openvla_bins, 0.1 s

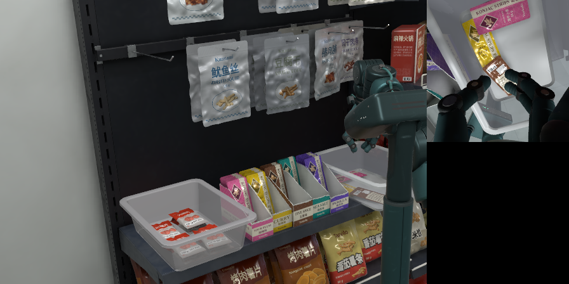R 460 14 1593, 4 87 48, 98 -14 16, 19, tips 0 -20 145, 35 103 129, 12 18 147, -12 18 147, -35 103 129. Camera 1785, -7 -95 -31

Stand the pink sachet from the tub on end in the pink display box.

128 129 134 130 140 134 39 128 128 128 128 128 128 128 128 128 128 128 128 128 128 128
